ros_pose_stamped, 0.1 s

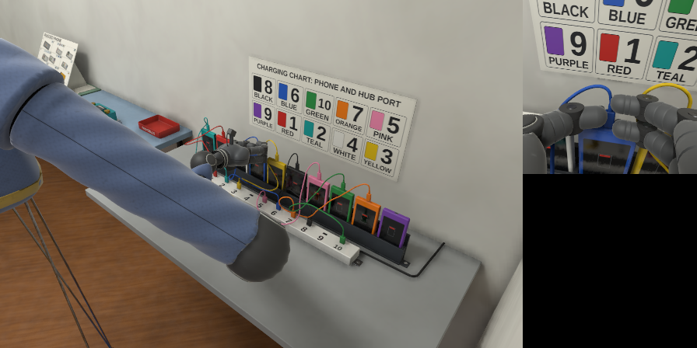R 822 -111 1029, 96 16 -21, 17 -98 5, 4, tips 0 -14 158, 15 10 159, -15 14 160. Base. Camera 35 -951 1661, 58 61 -54, 73 -69 1
pose: {position: {x: 0.8219, y: -0.1111, z: 1.0288}, orientation: {x: -0.773, y: -0.082, z: -0.628, w: 0.037}}
gripper: {position: 0.0038}
thumb: {thumb_x: 0.0000, thumb_y: -0.0144, thumb_z: 0.1576}
index: {index_x: 0.0152, index_y: 0.0099, index_z: 0.1594}
middle: {middle_x: -0.0152, middle_y: 0.0139, middle_z: 0.1595}
base: {forward: 0.0000, left: 0.0000, turn_left: 0.000}

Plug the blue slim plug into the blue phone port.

pose: {position: {x: 0.8212, y: -0.1109, z: 1.0286}, orientation: {x: -0.773, y: -0.084, z: -0.628, w: 0.036}}
gripper: {position: 0.0205}
thumb: {thumb_x: 0.0000, thumb_y: -0.0220, thumb_z: 0.1595}
index: {index_x: 0.0152, index_y: 0.0219, index_z: 0.1594}
middle: {middle_x: -0.0152, middle_y: 0.0209, middle_z: 0.1595}
